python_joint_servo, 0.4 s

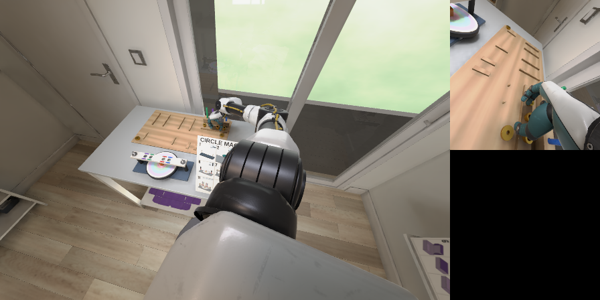R joints -6 64 61 92 -39 -37, 337 -678 874, 0 0 -100, 100 -6 0, 46, tips 15 16 124, 23 77 125, 6 77 125, -10 40 66, -21 39 59. Torso joints 455. Base. Head -67 53. Camera 18 -76 1549, 23 -55 -80, -92 -39 0
arm.servo_j([-0.107, 1.111, 1.062, 1.603, -0.687, -0.648])
arm.gripper.move(0.046)
arm.move_thumb(0.015, 0.016, 0.124)
arm.move_index(0.023, 0.077, 0.125)
arm.move_middle(0.006, 0.077, 0.125)
arm.move_ring(-0.010, 0.040, 0.066)
arm.move_little(-0.021, 0.039, 0.059)
torso.move(0.455)
base.move(0.000, 0.000, 0.000)
head.move(-1.170, 0.926)

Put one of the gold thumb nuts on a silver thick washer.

arm.servo_j([-0.201, 1.132, 1.008, 1.830, -0.664, -0.889])
arm.move_index(0.023, 0.077, 0.126)
arm.move_middle(0.006, 0.077, 0.126)
arm.move_little(-0.021, 0.039, 0.060)
head.move(-1.169, 0.926)
